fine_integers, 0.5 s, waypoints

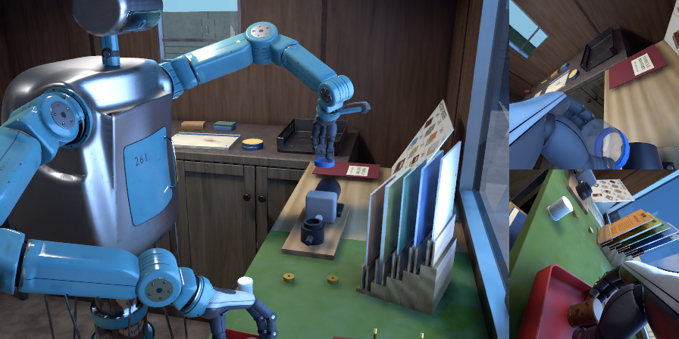R 473 -318 37, 37 -6 -93, 55 82 16, 49, tips 15 15 124, 21 79 125, 4 79 125. L 482 379 180, 0 0 -100, 51 -86 0, 46, tips 15 -16 124, 21 -79 126, 3 -77 125. Base. Camera 692 -979 602, -28 90 -33, 96 29 -2
47313,-31813,3725,8435,26326,742,4918,1459,1474,12406,2100,7891,12522,414,7894,12540,48155,37942,18015,-30276,-8320,-59,4648,1485,-1630,12434,2082,-7889,12560,342,-7668,12497,0,0,0

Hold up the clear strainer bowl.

46803,-30830,7953,7888,26579,787,4995,1467,1467,12410,2096,7902,12527,418,7939,12535,48137,37916,18033,-30276,-8319,-59,3156,1711,-4529,11735,2086,-5877,12217,370,-6887,12359,-9,-5,1
